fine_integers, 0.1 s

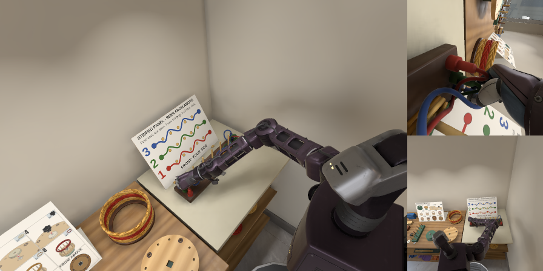R 625 -107 69, 80 -14 -58, 16 99 -2, 4, tips 12 27 105, 13 49 107, 5 38 53, -9 36 47, -19 35 42. Base. Camera 155 301 908, 43 -59 -68, -84 -53 -8
62507,-10687,6899,1684,21907,-1102,363,1163,2735,10481,1302,4924,10662,544,3792,5253,-851,3642,4705,-1882,3495,4241,0,0,0

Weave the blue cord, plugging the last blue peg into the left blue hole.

62498,-10931,6201,1695,21942,-1151,0,1536,5436,9344,1893,1997,9219,542,3787,5223,-859,3652,4696,-1775,3417,4313,-11,12,2
